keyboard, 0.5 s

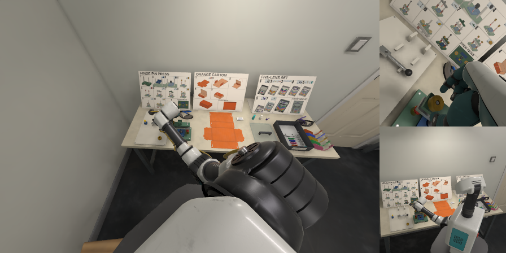R -116 622 552, 0 100 0, -7 0 100, 23, tips 14 21 124, 15 72 125, 7 44 73, -10 41 64, -22 40 59. Base. Head -41 51. Camera 763, 0 78 63, 100 0 0

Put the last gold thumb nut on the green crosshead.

> a19 f2 s10 q19 index -1 1 0 middle -1 0 1 ring 0 -1 3 little 1 -1 1
